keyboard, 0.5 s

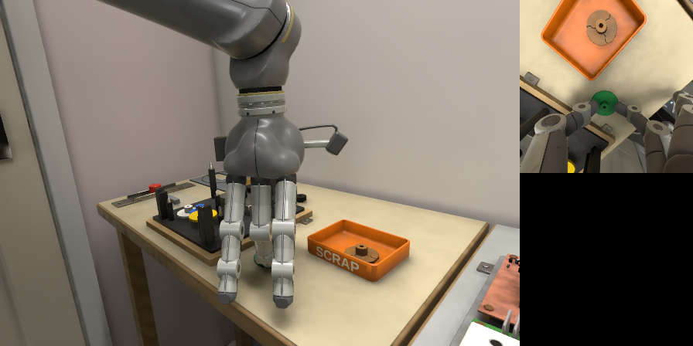R 2 202 385, 0 100 0, -19 0 -98, 26, tips 0 -26 176, 30 114 165, 0 24 178, -30 110 169. Camera 1028, -2 25 97, 100 7 0

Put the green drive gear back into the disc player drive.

> a25 r41 w28 q12 x15 index 0 -12 7 ring 0 -2 1
